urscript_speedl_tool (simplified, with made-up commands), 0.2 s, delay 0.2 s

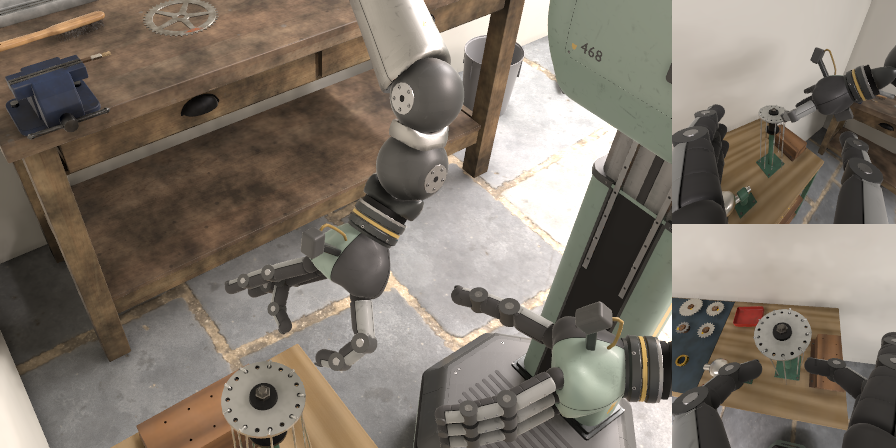R -36 637 428, -52 66 -54, -72 1 70, 44, tips 0 -32 130, 23 102 129, 0 29 130, -23 103 129. L 126 569 370, -96 20 20, 20 -3 98, 126, tips 0 76 145, 23 -74 147, 0 -74 147, -23 -74 147. Base. Camera 1761, 0 72 70, 100 -1 0

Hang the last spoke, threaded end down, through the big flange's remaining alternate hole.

right: speedl(in_tool([-0.006, -0.004, -0.174, 0.00, 0.00, 0.00]), a=5)
right: rq_move(161)
right: set_thumb([0.000, 0.005, -0.004])
right: set_index([0.000, 0.000, 0.000])
right: set_middle([0.000, 0.000, 0.000])
right: set_ring([0.000, 0.000, 0.000])
left: speedl(in_tool([0.000, 0.000, 0.000, 0.00, 0.00, 0.00]), a=5)
left: rq_move(0)
left: set_thumb([0.000, 0.000, 0.000])
left: set_index([0.000, 0.000, 0.000])
left: set_middle([0.000, 0.000, 0.000])
left: set_ring([0.000, 0.000, 0.000])
set_base([0.000, 0.000, 0.00])
